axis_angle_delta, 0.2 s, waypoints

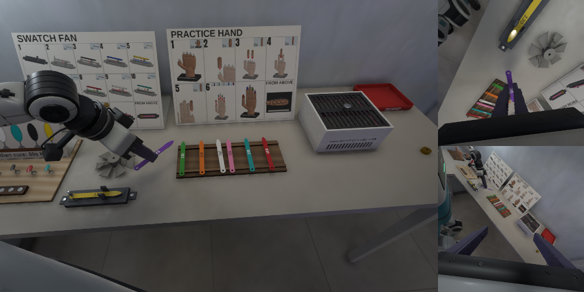R 300 -362 423, 54 56 -63, 83 -47 29, 128. L 423 298 89, 38 -16 -91, 38 92 0, 12. Base. Head 17 49. Camera 144 23 516, 63 19 -75, 29 -96 0

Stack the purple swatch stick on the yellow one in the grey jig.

right position: 0.0 0.0 0.0; rotation: -0.71 0.50 -0.50 0.1
left position: -3.5 4.3 0.2; rotation: 0.01 0.02 -1.00 14.9; gripper: 0.9
base: 0.0 0.0 0.0
